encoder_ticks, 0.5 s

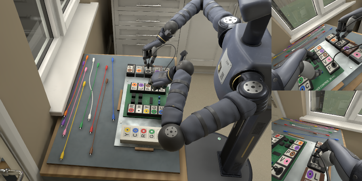R joints 79 77 -89 134 57 -43 79, 452 -184 94, 0 51 -86, 100 -1 0, 0, tips 15 37 125, 16 59 127, 6 45 63, -11 43 56, -22 42 51. L joints 76 31 -79 137 47 -89 95, 392 -5 108, -5 -25 -97, -98 19 0, 22, tips 15 -28 125, 24 -66 125, 6 -66 125, -10 -40 66, -21 -40 59. Torso joints 632. Base. Camera 445 889 977, 5 -70 -71, -100 -8 1
2947,2927,1039,3569,2698,1555,2952,0,15,37,125,16,59,127,6,45,63,-11,43,56,-22,42,51,2918,2401,1144,3603,2579,1037,3129,22,15,-28,125,24,-66,125,6,-66,125,-10,-40,66,-21,-40,59,632,0,0,2048

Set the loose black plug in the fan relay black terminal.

2938,2922,1033,3560,2695,1556,2948,0,16,48,121,18,45,123,6,45,63,-11,42,56,-22,42,51,2917,2401,1144,3604,2578,1036,3130,23,15,-28,124,24,-65,125,6,-66,125,-10,-40,66,-21,-40,59,632,0,0,2048
